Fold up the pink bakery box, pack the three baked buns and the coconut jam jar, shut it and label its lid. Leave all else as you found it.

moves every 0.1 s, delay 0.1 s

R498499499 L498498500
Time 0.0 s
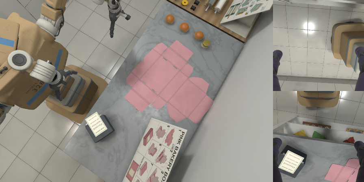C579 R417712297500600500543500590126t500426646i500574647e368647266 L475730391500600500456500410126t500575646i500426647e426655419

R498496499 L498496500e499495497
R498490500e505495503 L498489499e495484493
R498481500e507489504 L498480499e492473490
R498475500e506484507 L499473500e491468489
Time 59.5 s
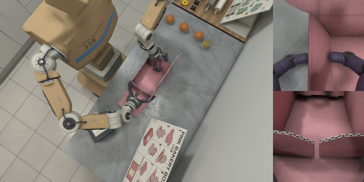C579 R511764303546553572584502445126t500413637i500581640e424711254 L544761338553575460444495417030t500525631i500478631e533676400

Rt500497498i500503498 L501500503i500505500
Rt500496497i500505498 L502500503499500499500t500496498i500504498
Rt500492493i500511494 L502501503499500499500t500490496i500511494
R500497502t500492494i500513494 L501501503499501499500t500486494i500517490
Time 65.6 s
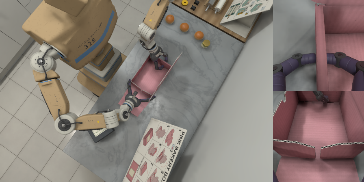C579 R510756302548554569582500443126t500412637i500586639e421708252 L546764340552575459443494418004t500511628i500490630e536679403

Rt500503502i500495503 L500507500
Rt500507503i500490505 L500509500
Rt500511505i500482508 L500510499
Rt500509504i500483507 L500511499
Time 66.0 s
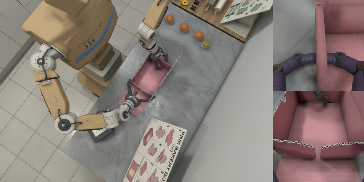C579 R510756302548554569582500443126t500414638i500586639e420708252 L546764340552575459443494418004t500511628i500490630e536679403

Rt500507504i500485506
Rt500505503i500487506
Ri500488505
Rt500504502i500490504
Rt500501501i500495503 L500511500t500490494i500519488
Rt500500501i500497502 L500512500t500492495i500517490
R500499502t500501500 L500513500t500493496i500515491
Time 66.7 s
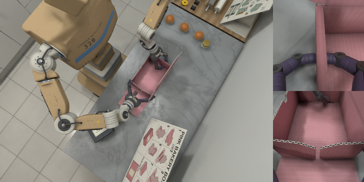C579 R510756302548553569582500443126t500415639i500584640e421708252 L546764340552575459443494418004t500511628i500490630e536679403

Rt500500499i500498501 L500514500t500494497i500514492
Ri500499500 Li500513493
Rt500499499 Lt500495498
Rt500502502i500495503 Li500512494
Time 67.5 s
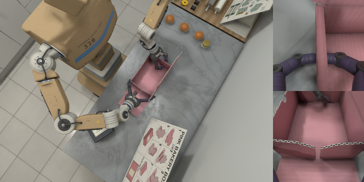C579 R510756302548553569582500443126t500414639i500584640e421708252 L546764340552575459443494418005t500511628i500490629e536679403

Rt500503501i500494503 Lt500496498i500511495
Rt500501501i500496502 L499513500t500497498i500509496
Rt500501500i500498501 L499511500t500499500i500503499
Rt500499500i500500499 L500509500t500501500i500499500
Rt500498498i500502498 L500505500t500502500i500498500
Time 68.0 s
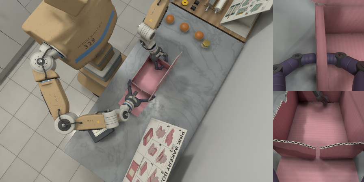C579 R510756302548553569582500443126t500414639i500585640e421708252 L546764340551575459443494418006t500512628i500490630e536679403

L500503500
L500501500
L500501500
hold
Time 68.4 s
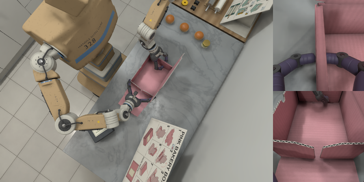C579 R511756302548554569582500443126t500411636i500588637e421708252 L546764340552574458443494418010t500514628i500488630e536679403

Rt500501501
Rt500499500i500500501
Rt500502501i500494503
Rt500506503i500489505
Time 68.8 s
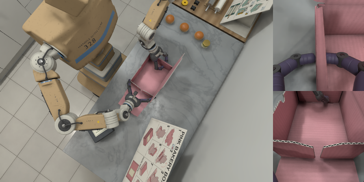C579 R510756302548554569582500443126t500410636i500590637e420708252 L546764340553573457443494418010t500514628i500488630e536679403

Rt500505503i500491505 Lt500499500
Rt500503502i500494503
Rt500504502i500494503 Lt500499499
Rt500502501i500497502 Lt500500501i500504501
Rt500501501i500498501
Li500499500
Lt500497499i500503497
Rt500501501i500499501 Lt500494497i500507495
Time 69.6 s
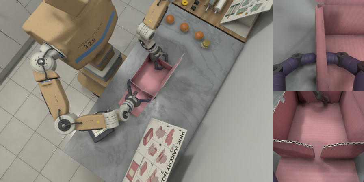C579 R510756302548553569582500443126t500410636i500588637e420708252 L546764340553573458443494418009t500515630i500489631e536679403

Rt500501500i500499500 Lt500493496i500510494
Lt500495497i500509495
Rt500501500i500499500 L499503501t500494497i500510495
Rt500502501i500498502 L499504501
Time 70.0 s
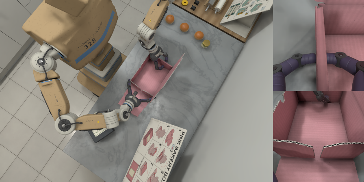C579 R510756302548554569582500443126t500410636i500589637e420708252 L546764340553573458443494418005t500512628i500490629e536679403

Rt500505503i500492505 L499505500
Rt500509505i500485507 L499507500
Rt500510505i500483507 L499509500
Rt500507504i500487506 L499511501
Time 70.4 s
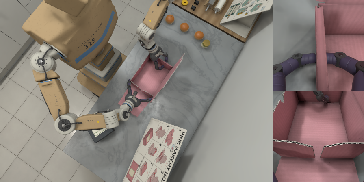C579 R510756302548554569582500443126t500411636i500588637e420708252 L546764340553573458443494418005t500511629i500490630e536679403

Rt500505503i500492504 L499513501
L499514500
Rt500504502i500494503 L499514500
Rt500502501i500496502
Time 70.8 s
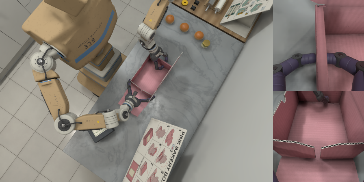C579 R510756302548553569582500443126t500413637i500585638e421708252 L546764340552574458443494418005t500511628i500490630e536679403

Rt500501500i500498501
Ri500499501
Rt500502502i500498502
Rt500505503i500493504
Rt500507504i500490505
Rt500504502i500494503
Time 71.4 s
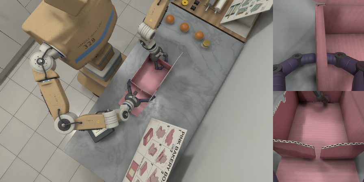C579 R510756302548553569582500443126t500413637i500586639e421708252 L546764340552575458443494418005t500511628i500490630e536679403

Rt500503501i500496502 Lt500496498i500508496
R500499501501500499500t500501501i500499501 L499511501t500499500i500503499
R500499501502500498500t500499499i500501499 L499508501t500501500i500499500
R500499501503500497500t500498499i500502499 L500504500t500502500i500498500
R500499501504500497500 L500500500
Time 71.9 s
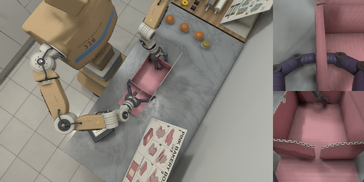C579 R510756302549551570582499443126t500411636i500587638e420709252 L546764340551575458443494418007t500512629i500489630e536679403

R499499501505500497500 L500499500498499494500
R498499501505500496500i500499500 L500499500500499494500
R498499501505500496500 L499499501501499495500
R499499501505500497500t500502501i500498501 L499500501502499495500t500499499
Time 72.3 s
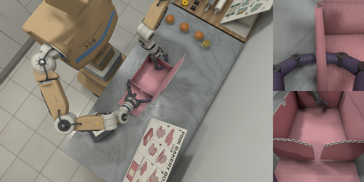C579 R510756302551544574582499443126t500409635i500590636e418712252 L546764340554574459443496418010t500514629i500488630e536679402

R499499501505500497500i500497501 L500500501502499495500
R499499501504500497500 L499500500501499496500
R499499501504500497500t500503501i500496502 L499501500501499497500
R499499502503500498500
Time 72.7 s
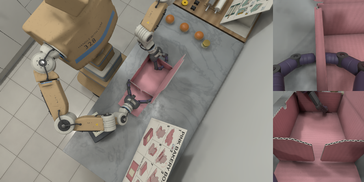C579 R510756302553537576582500443126t500409635i500590635e417714253 L546763340556573461442500418010t500514629i500488630e534678399

Lt500498499
Rt500501501
R500499501t500504503i500490505
Rt500509505i500483508
hold
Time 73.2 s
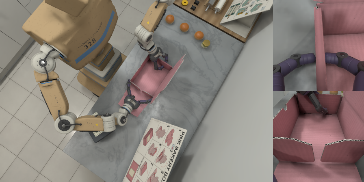C579 R510756302553535577582500443126t500409635i500589636e416716253 L546763340556573461442500418010t500514629i500488630e534678399

Ri500487507 Lt500500501i500504501
Rt500507504
Ri500491505 L500503500t500500501i500504501
R500499502500500500500t500505503i500492504 L500504500i500505500
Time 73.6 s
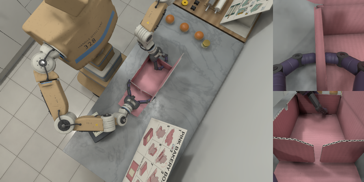C579 R510756302554535577582500443126t500412636i500586638e416716253 L546763340556573461442500418008t500515630i500490631e534678399

Rt500503502i500495503 L499506500i500501499
Rt500501501i500498501 L499508500t500497498i500504497
Rt500500501i500500501 L499510500t500494497i500507495
Rt500500501i500501500 L500512500t500493497i500510494
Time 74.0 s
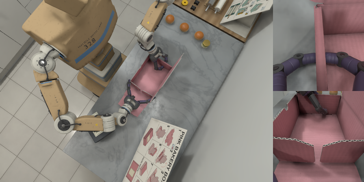C579 R510756302554534577582500443126t500411636i500588637e416716253 L546764340555574461442500418006t500514629i500492630e534679399

Rt500501501i500499501 L500514501
Rt500502501 L500515501t500494497
hold
hold
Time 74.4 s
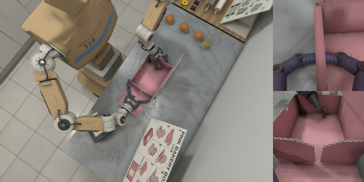C579 R510756302554534577582500443126t500411637i500589637e417716253 L546764340554575461442500419005t500513629i500492630e535679400

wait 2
L500510500t500497499i500505498
L500506500t500501500i500501500
L500502500t500502500i500498500
L500497500t500504500i500496500
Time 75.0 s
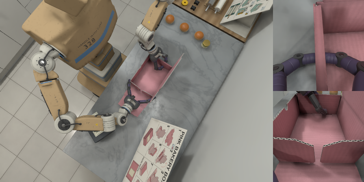C579 R510756302554534577582500443126t500410636i500589637e417716253 L546764340554575462442500419005t500514630i500492630e535679400

Ri500499501 L500494499
L500492499
L499493500
Rt500502501 Lt500500499
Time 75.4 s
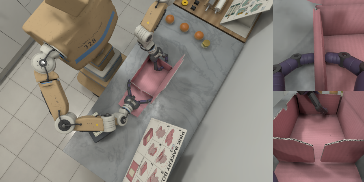C579 R510756302553534577582500443126t500410636i500591636e416716253 L546763339556573461443501418013t500518630i500488630e534678399

R499499502
hold
Lt500499499i500500499
hold
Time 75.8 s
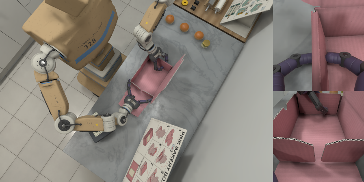C579 R510756302554534577582500443126t500410636i500591636e416716253 L546762339557572461443501418015t500519630i500487631e533678398

hold
Lt500498499
L499499503
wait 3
Rt500501500i500498501 L500499501501500499500t500496499i500505498
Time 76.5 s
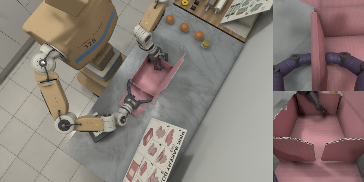C579 R510756302554534577582500443126t500410636i500591636e416716253 L546762340558572461443501418015t500518629i500487630e533678398

Rt500499500i500501500 L500499501502500498500t500492497i500510495
L500499501503500497500t500489495i500515491
L499499501503500497500t500492496i500513493
R499498502t500506503i500496502 L499499501503500498500t500493497i500512493e492495490
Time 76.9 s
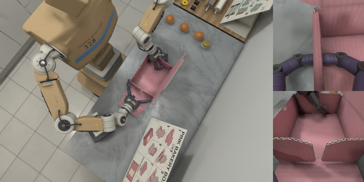C579 R510756302554534577582500443126t500409636i500593635e416716253 L546762340560572464443506418005t500513628i500491628e532678396

Rt500512506i500486507 L499499501503500498500t500492497i500513493e491494489
Rt500517508i500477510 L499501501502500498500e492495491
R499499502i500477510 L499504501t500491496i500514492e494500492
Ri500482508 L499506501
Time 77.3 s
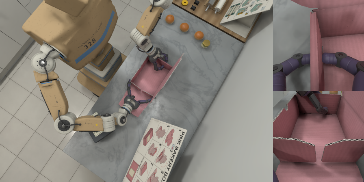C579 R510756302554534577582500443126t500416639i500587638e416716253 L546762340562571466444510418005t500512628i500491629e528675392

Rt500505503i500492503 L499507501
Rt500502502i500495502 L500508502
Rt500500501i500497501 L499509502
Rt500499500i500498501
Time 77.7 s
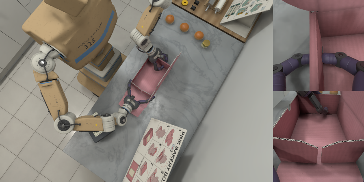C579 R510756302554534577582500443126t500417641i500586638e416716253 L546763340561571466443510418005t500512628i500490629e528675392

Rt500499499i500499500
Ri500499501 L500508502500500499500
Rt500499500i500500501
Ri500500501
